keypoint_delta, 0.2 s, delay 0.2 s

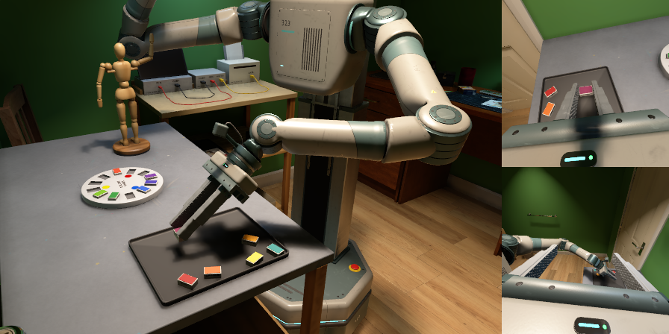R -112 -35 1095, 54 22 -81, -84 10 -53, 128. L -133 438 645, -67 64 -38, -49 0 87, 31. Base. Camera 495, 1 42 91, 100 -1 0

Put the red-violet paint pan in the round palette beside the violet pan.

R500500500500500500500500500 L461479573495499558461499558 B500500500
